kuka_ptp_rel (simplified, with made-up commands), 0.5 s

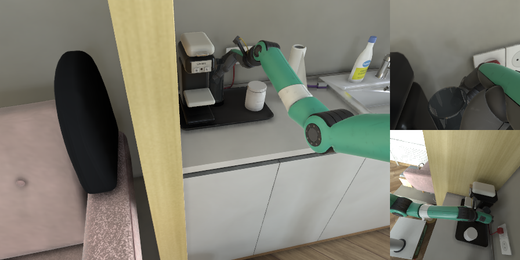R joints 90 48 57 17 -52 37, 177 -894 154, 62 -32 -72, -45 -90 2, 54, tips 25 17 153, 31 92 154, 6 92 154. Camera 534 54 656, -20 -75 -63, -96 27 -1

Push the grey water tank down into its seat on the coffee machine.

PTP_REL {A1 0.31, A2 0.18, A3 1.99, A4 0.54, A5 -0.68, A6 -0.15}
GRIP(39.6)
